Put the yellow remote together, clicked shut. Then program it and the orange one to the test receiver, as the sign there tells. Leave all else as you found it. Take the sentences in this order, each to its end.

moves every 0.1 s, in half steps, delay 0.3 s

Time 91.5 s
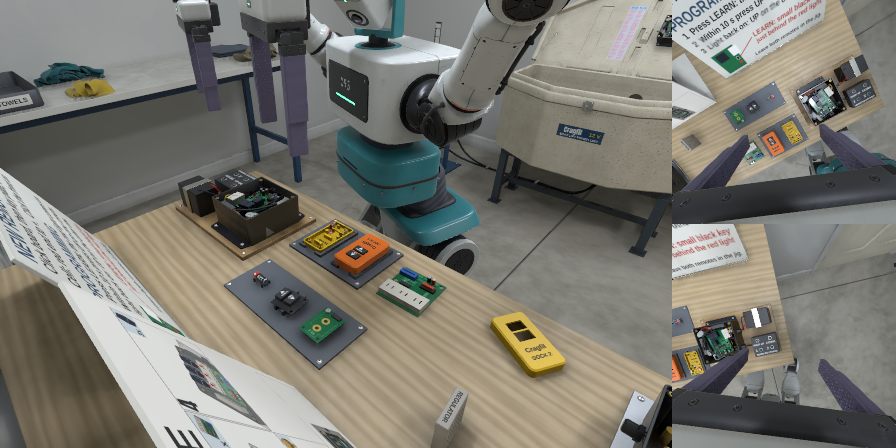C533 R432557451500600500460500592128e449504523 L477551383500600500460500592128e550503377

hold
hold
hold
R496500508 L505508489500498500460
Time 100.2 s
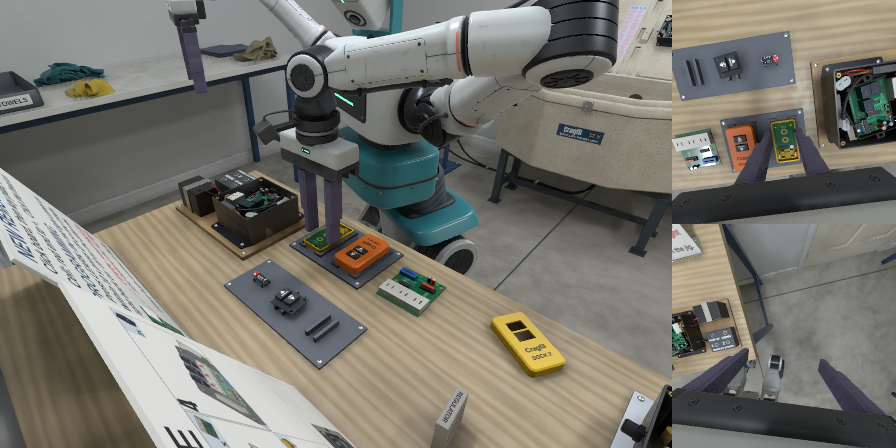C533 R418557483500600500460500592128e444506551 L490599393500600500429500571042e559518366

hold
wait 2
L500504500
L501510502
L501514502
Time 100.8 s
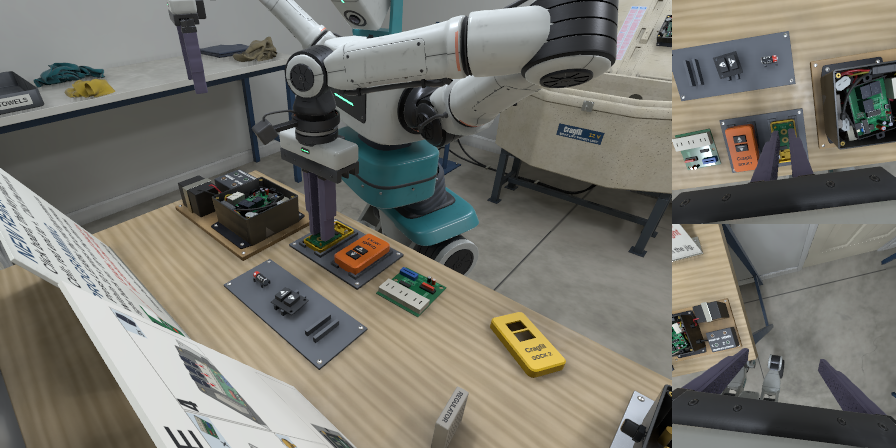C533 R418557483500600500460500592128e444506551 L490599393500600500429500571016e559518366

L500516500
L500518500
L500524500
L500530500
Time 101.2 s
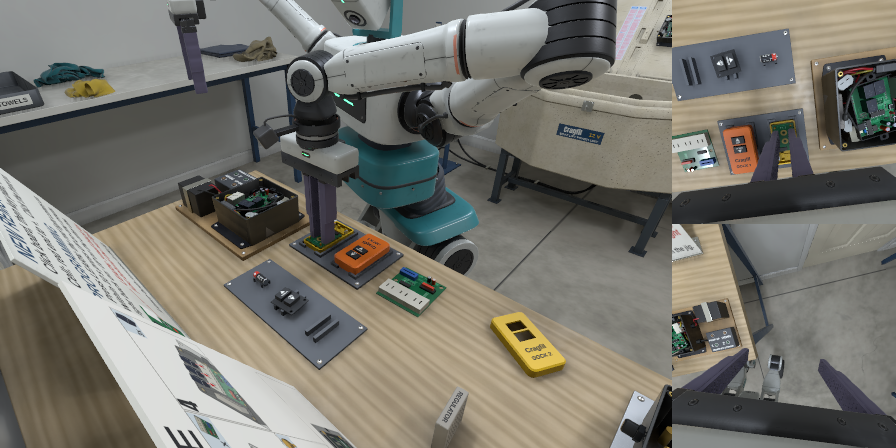C533 R418557483500600500460500592128e444506551 L490600393500600500429500571016e558519366

L500534500
L500536500
hold
hold
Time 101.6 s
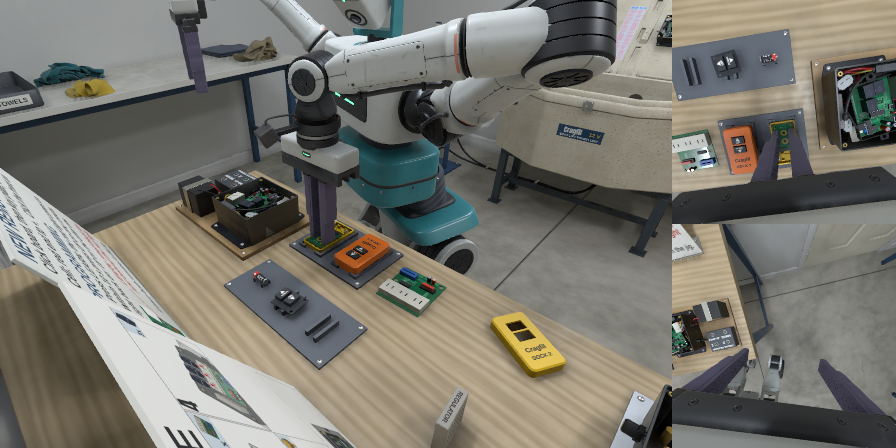C533 R419557483500600500460500592128e444506551 L490600393500600499429500571016e558518365

L500506500
L500480500502500499538
L499472498500492500500
L499478496500480503500
L499486488500460500500
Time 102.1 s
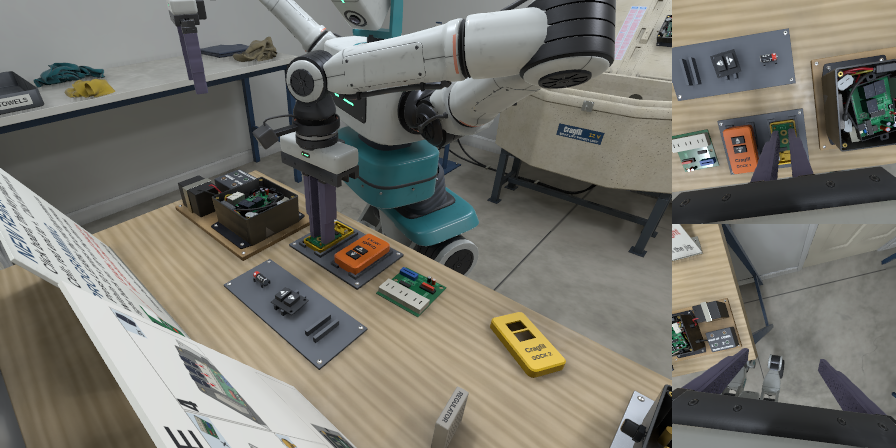C533 R418557483500600500460500592128e444507551 L490599393501600500429500571016e558518366

L495488479500442500500
L493492473500428500500
L492496469500420500500
L490500465500418500500
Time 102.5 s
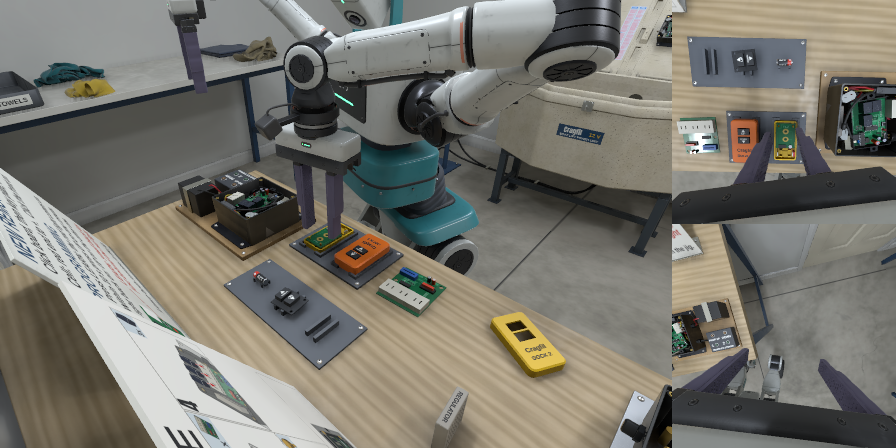C533 R418557483500600500460500592128e444506551 L489595390500600500412500548054e560516368

L490500465500418500500
L492500464500418500500
L492500464500416500500
L492500464498416501500
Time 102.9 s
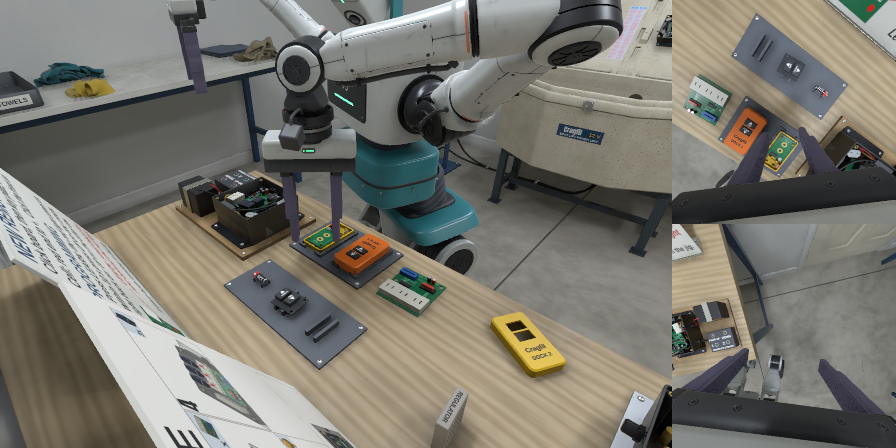C533 R418557483500600500460500592128e444506551 L487595384500600500400500495054e560513370

L491500467498418501500
L491500467500418500500e490494503
L492502464500416500500e490500497
L492502464500416500500e493506493
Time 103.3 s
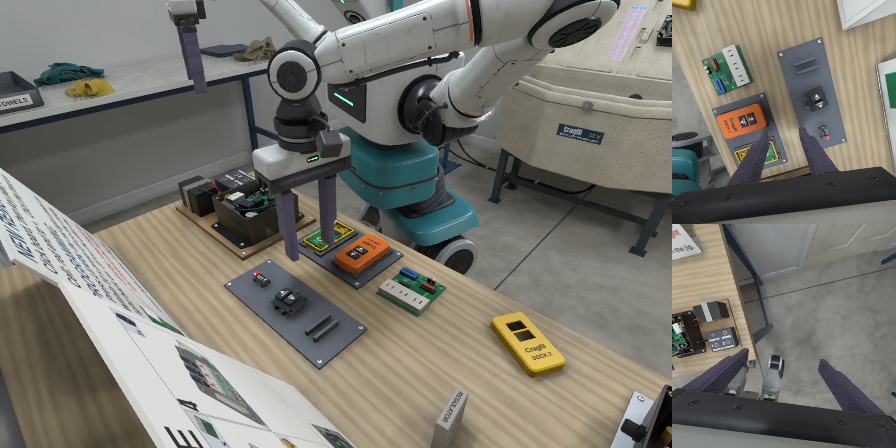C533 R418557483500600500460500592128e444506551 L485594376500600500423500436054e559509373

L490500465500418500500e489504495
L490500465499418498500e490506493
L492500464499416498500e488502497
L492500464498416501500e488500501
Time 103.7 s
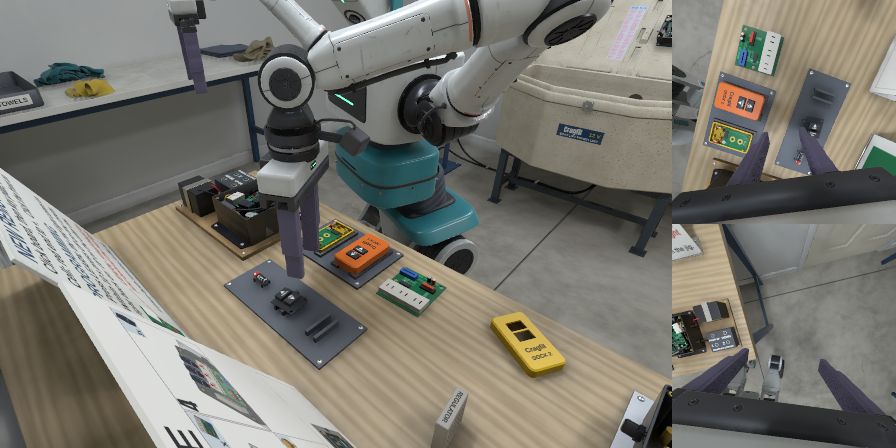C533 R418557483500600500460500592128e444506551 L483594368500600501478501403054e557509373

L491500467498418501500e490502497
L494502470500424500500e488502497
L493506473500432500500e490508493
L493504480500450500500e494508492
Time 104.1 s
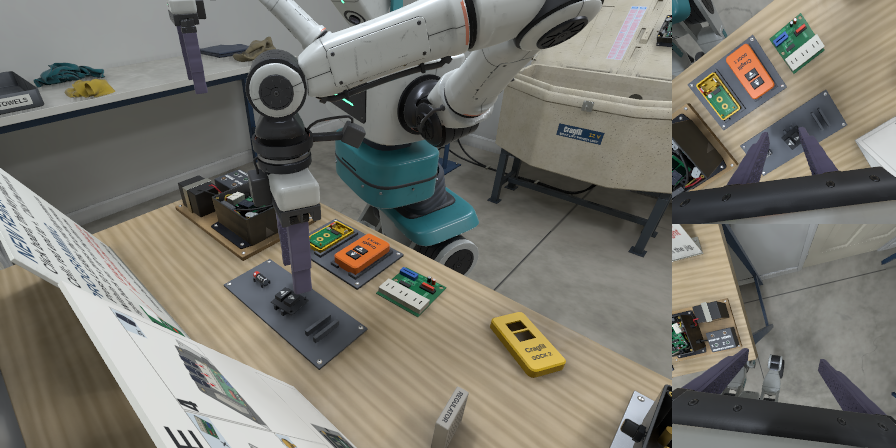C533 R418557483500600500460500592128e444506551 L481594359500600500548500412054e553509372

L496504488500468500500e495502496
hold
L500502500497496500500
L500500500
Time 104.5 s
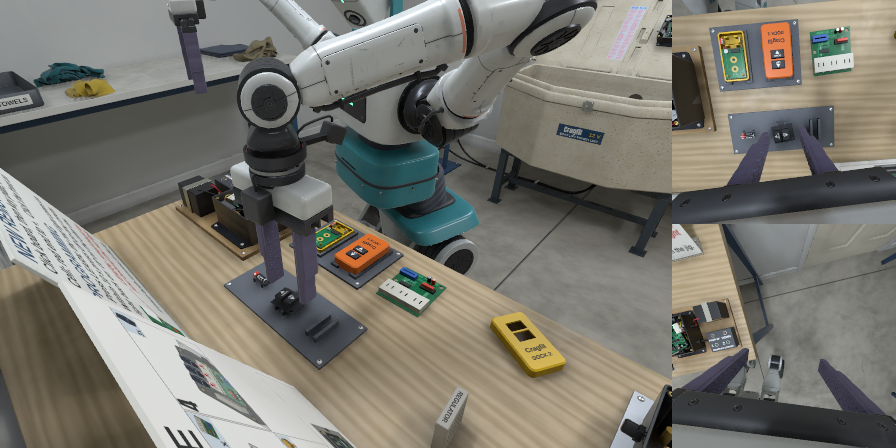C533 R418557483500600500460500592128e444506551 L480595355500600501578501438054e551510371

hold
hold
L498506501500502500500
L494514502
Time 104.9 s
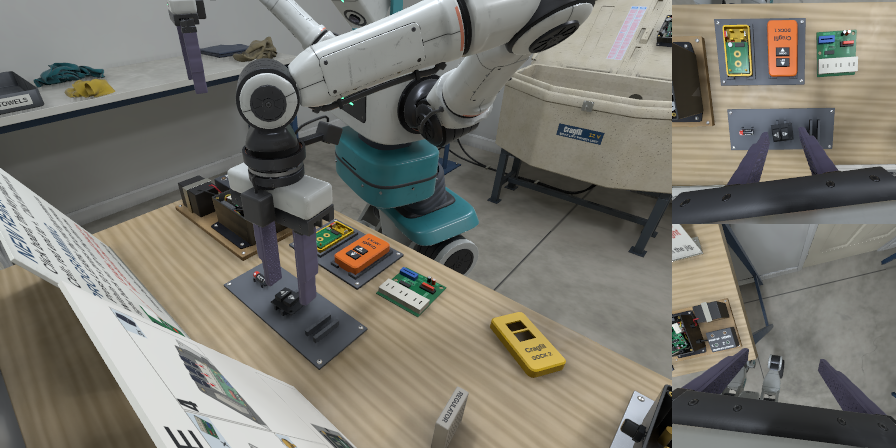C533 R418557483500600500460500592128e444506551 L480595355500600500579500439054e551510371

L494522502503502500500
L497524502
L498518501
L500512500
hold
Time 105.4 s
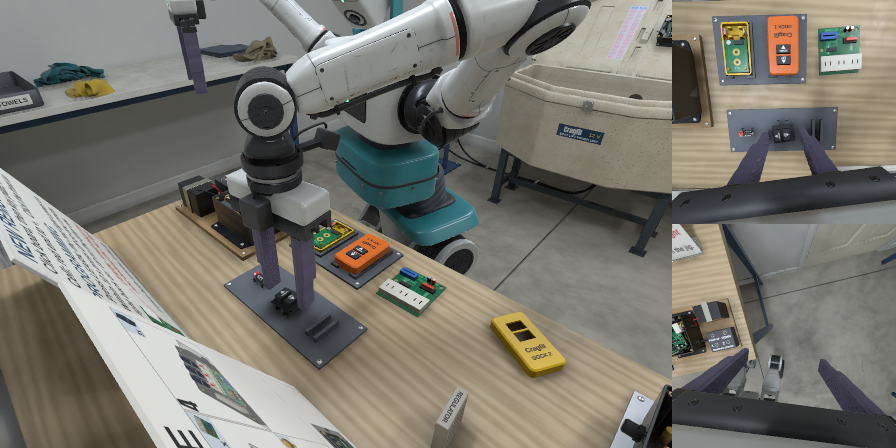C533 R418557483500600500460500592128e444506551 L479599355500600501579501438054e550511370

hold
L500500500498500501484
hold
hold
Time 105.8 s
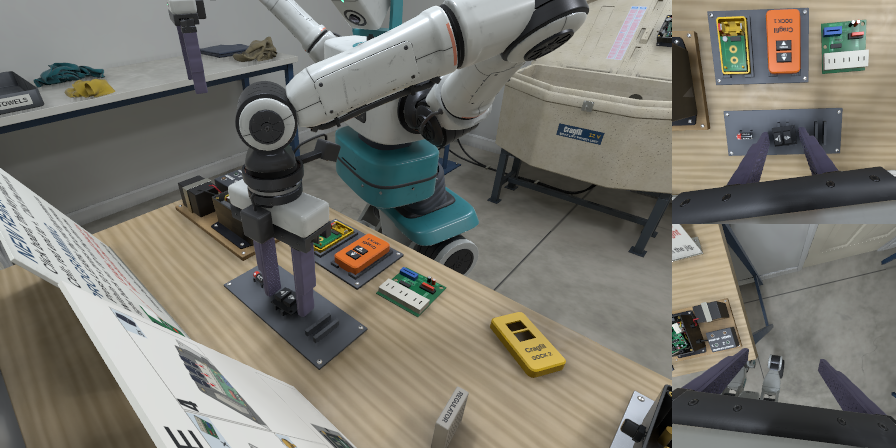C533 R418557483500600500460500592128e444506551 L479601355500600501578501438054e549512369

hold
hold
hold
hold
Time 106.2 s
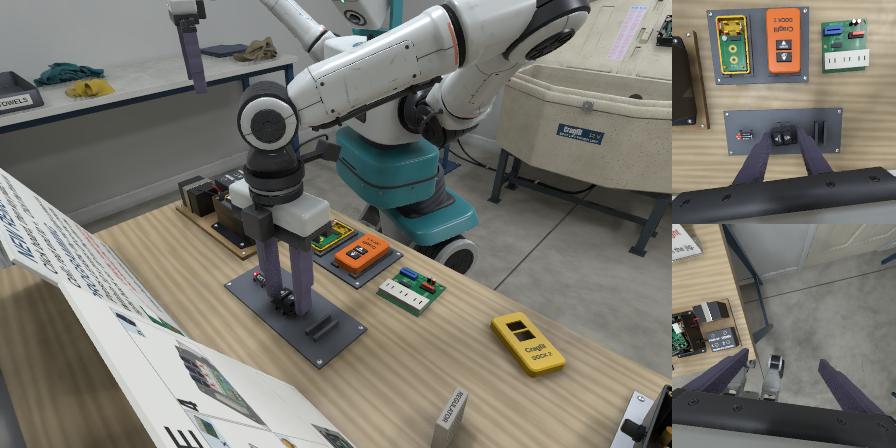C533 R418557483500600500460500592128e444506551 L479601355499600500578501438041e550512370

hold
L500492500500504500500
L501482504500510500500
L504474512500524500500
L506472523500540500500
L511478536500556500500
L518488549499568498500
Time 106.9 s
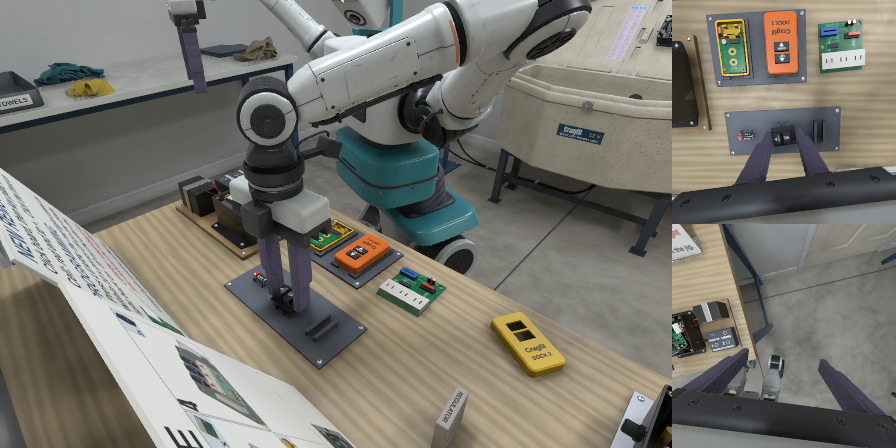C533 R418557483500600500460500592128e444506551 L479599356499600500575501433041e551511370

L519494558500574500500
L519498560502574499500
L519500560502574499500
L521500561500574500500
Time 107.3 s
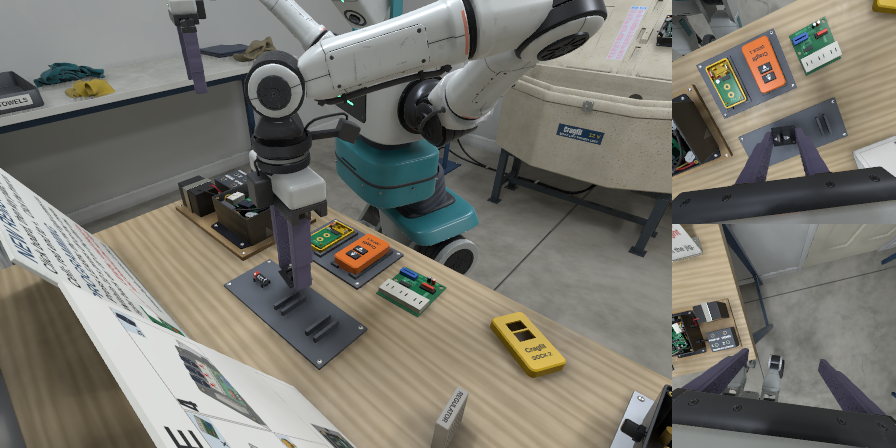C533 R418557483500600500460500592128e444506551 L482594365500600499537500407041e557513369

L521500561500574500500
L520502559502574499500
L517506554502570499500
L514508547502560499500
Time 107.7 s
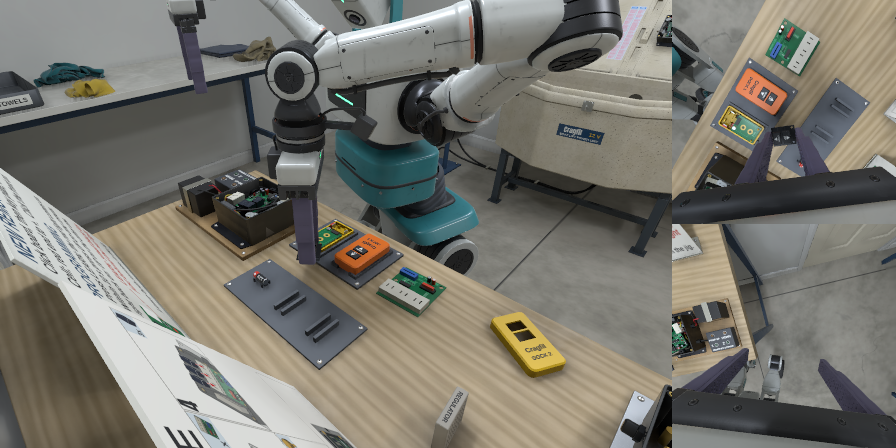C533 R418557483500600500460500592128e444506551 L487594378499600499480499402041e561516368

L512510533502544499500
L507510520502528499500
L501510509
L500510503501504502500
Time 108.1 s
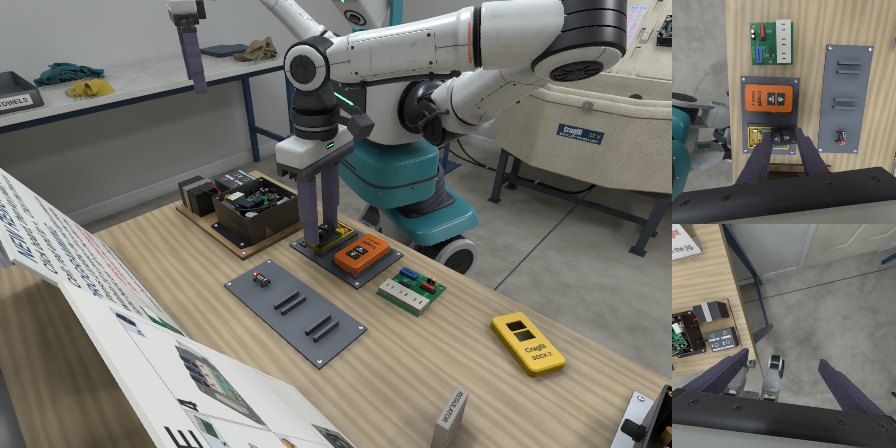C533 R418557483500600500460500592128e444506551 L490595390500600500436500423041e561517367

hold
hold
L500500500
hold
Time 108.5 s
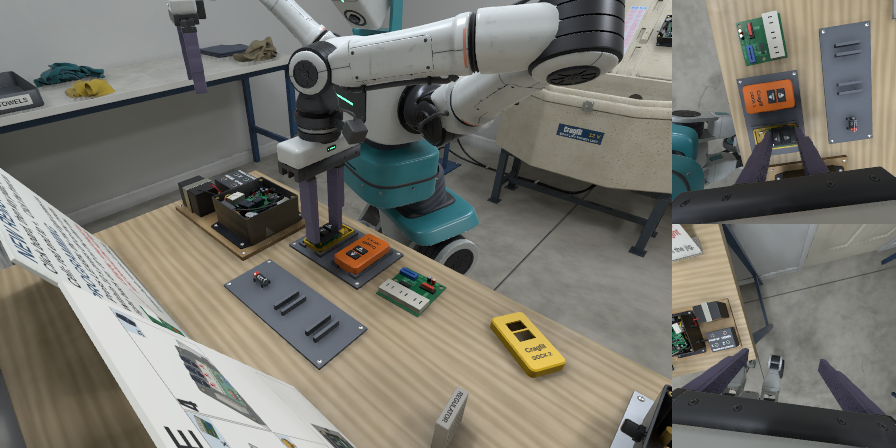C533 R418557483500600500460500592128e444506551 L491598391500600500429500430041e561518366

hold
L493502505
L490504510
L493504507
L497504502
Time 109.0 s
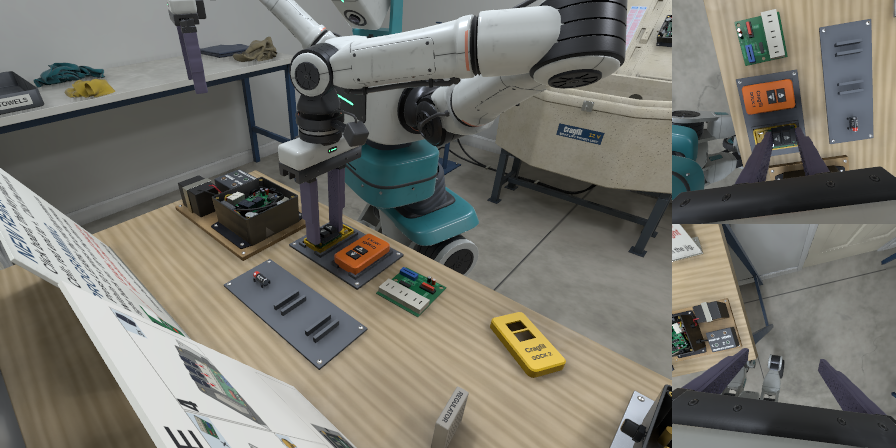C533 R418557483500600500460500592128e444506551 L490598392499600500429500430041e560518366

L498504501
hold
L500502500
L500502497
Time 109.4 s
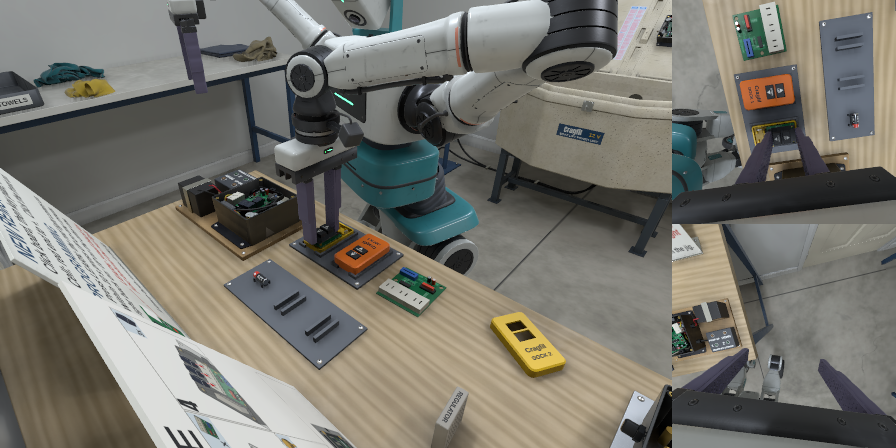C533 R418557483500600500460500592128e444506551 L489599393499600500429500430041e559517367

hold
L502502499
L503500500
L502500503
L500500503
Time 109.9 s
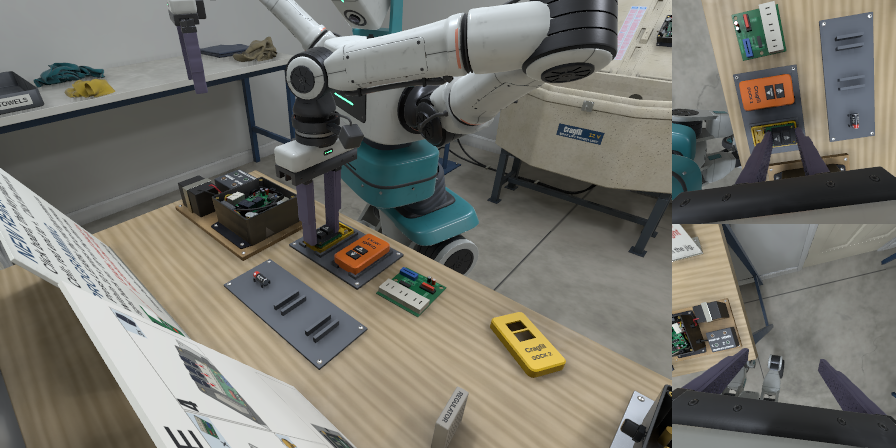C533 R418557483500600500460500592128e444506551 L489599392499600500429500430041e559517366

L498502501
hold
hold
hold
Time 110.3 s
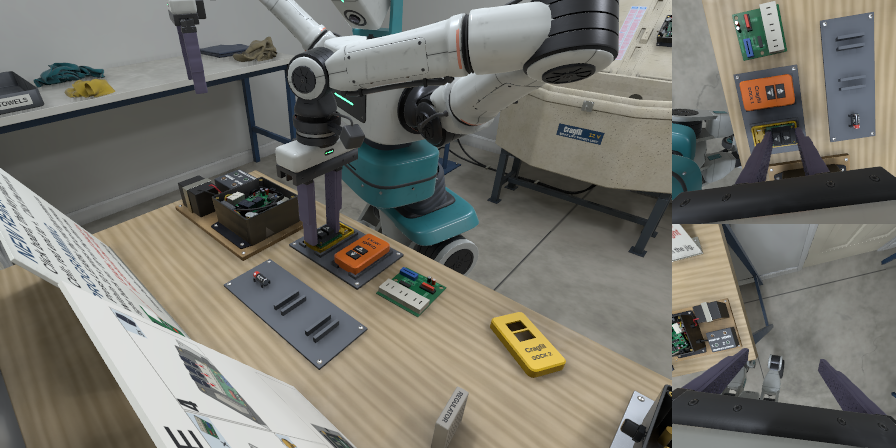C533 R418557483500600500460500592128e444506551 L490599393499600500429500430041e559517366

L500498500499500498506
hold
L500500500
hold
hold
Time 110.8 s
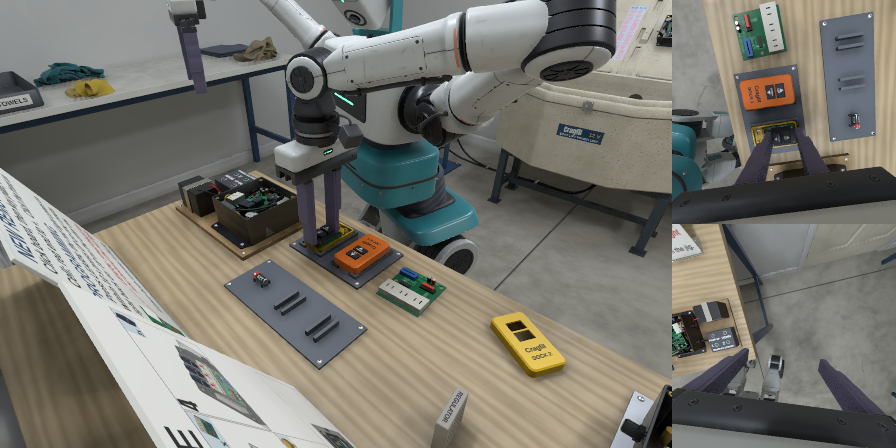C533 R418557483500600500460500592128e444506551 L489599393500600500429500430041e558516367

hold
hold
L500496500
L500494500
L500490500
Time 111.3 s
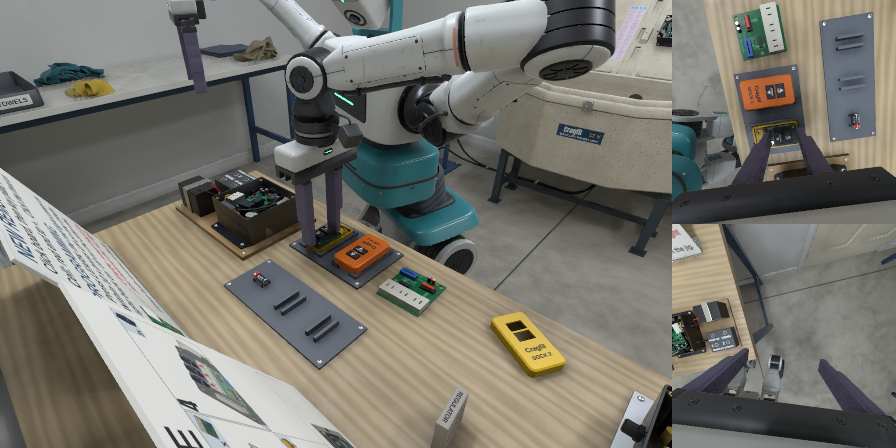C533 R418557483500600500460500592128e444506551 L490599393500600500429500430047e558517367

L500486500500504500479
L500490500500522500500
L500496500500544500500
L500500500500570500500
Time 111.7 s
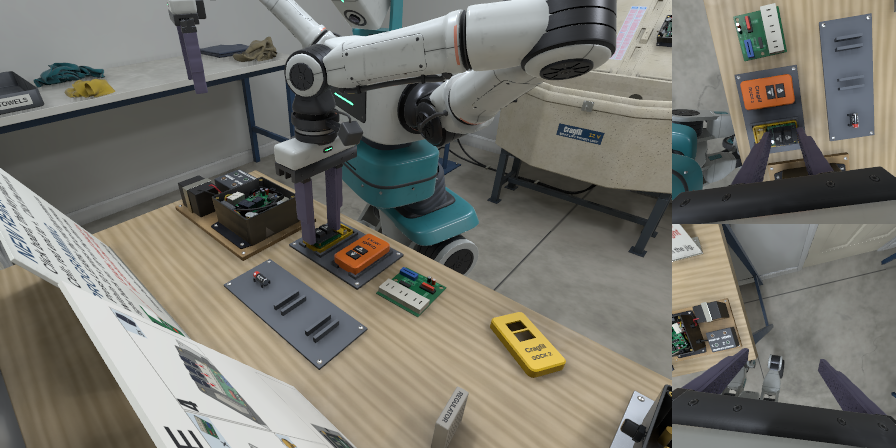C533 R418557483500600500460500592128e444506551 L489598393500600500428500430047e559516367

L502500499502592499500
L500498500502600499500
L501500502500602500500
L501500502500602500500e497526485
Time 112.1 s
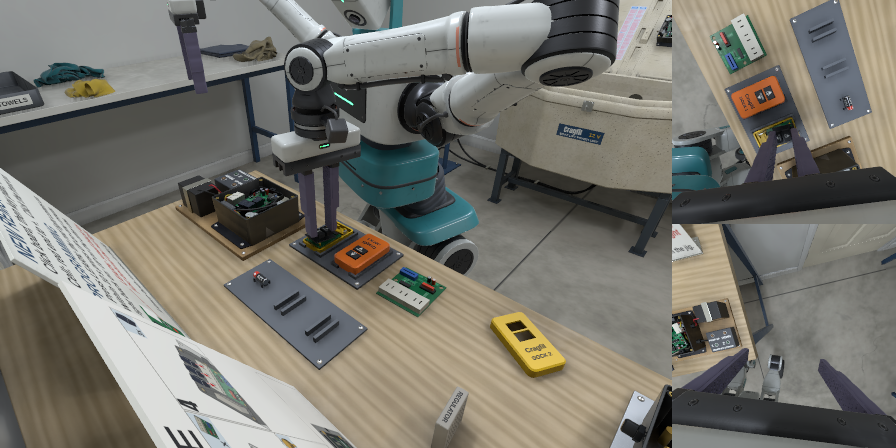C533 R418557483500600500460500592128e444506551 L489597393500600500410500457026e559519366

L501500502500598500500
L500498500500580500500
L500500500500558500500
L500508500500530500500
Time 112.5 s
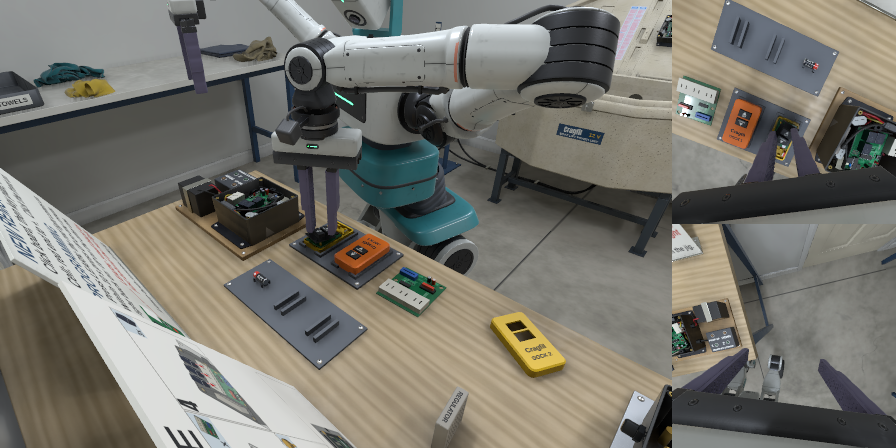C533 R418557483500600500460500592128e444506551 L490596393500600500406500533026e558524362

L500514500500510500500
L500512500
hold
hold
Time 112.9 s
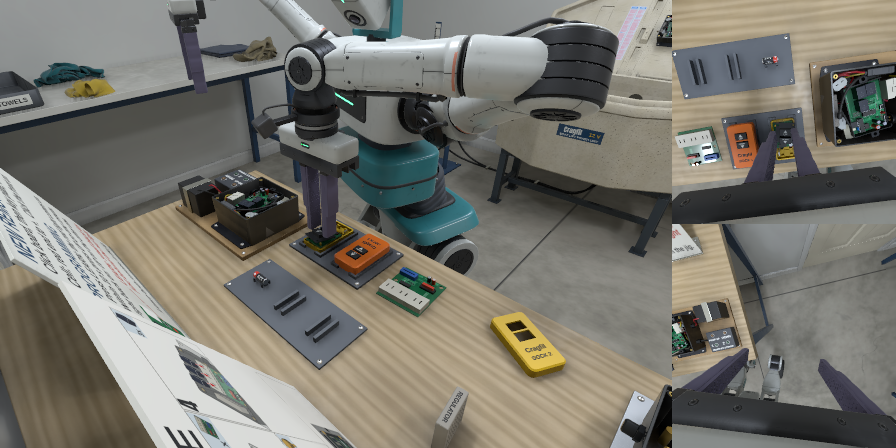C533 R418557483500600500460500592128e444506551 L490597393500600500430500571026e558527361

L503502500
L503494500499500498522
L501492502495506503500
L501494504489514508500
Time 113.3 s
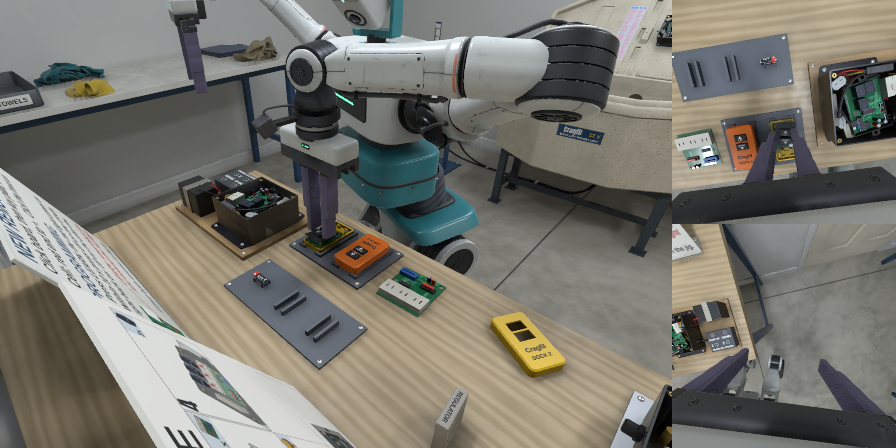C533 R418557483500600500460500592128e444506551 L490597393499600500430499572026e558527361

L501498504487518512500
L501500504487516512500
L501500502493510507500
hold
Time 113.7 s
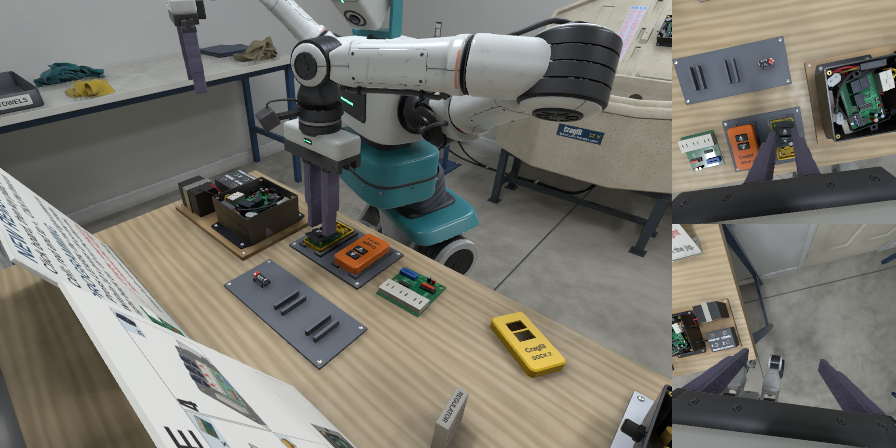C533 R418557483500600500460500592128e444506551 L490596393495600495436501577034e560527361

hold
hold
hold
hold
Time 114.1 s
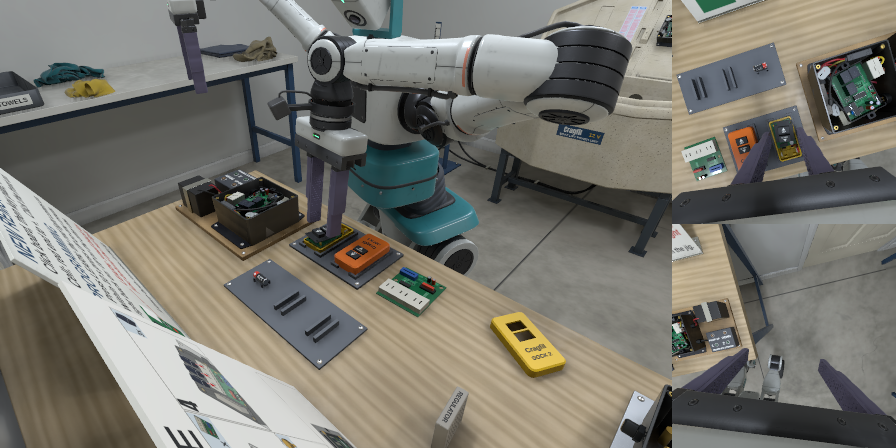C533 R418557483500600500460500592128e444506551 L490596394490599491441502580048e561527361

L499508498
L496516498
L496520498
L499516498
L500508500
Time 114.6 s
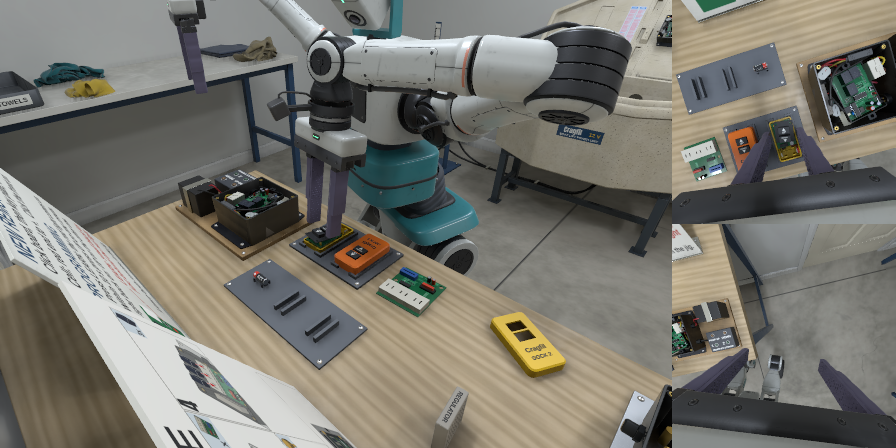C533 R418557483500600500460500592128e444506551 L490597394490599491441501580048e561528361

hold
hold
L500500500500500500484
hold
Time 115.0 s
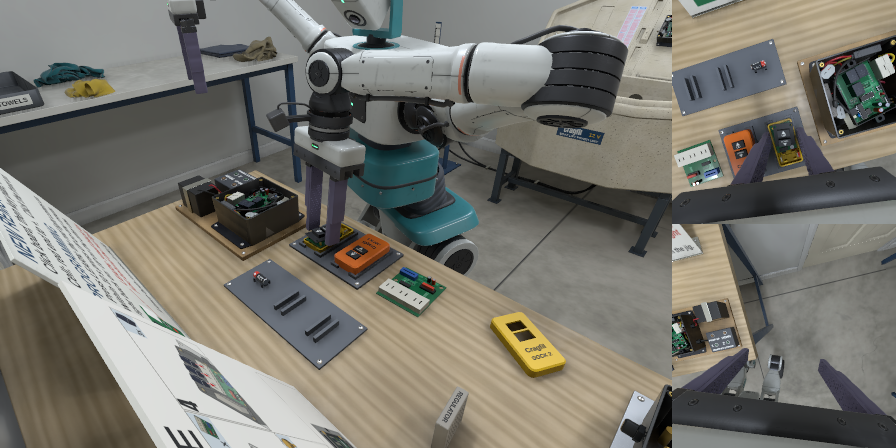C533 R418557483500600500460500592128e444506551 L490600393490599491440502580048e560528361

hold
hold
hold
hold
L500496500
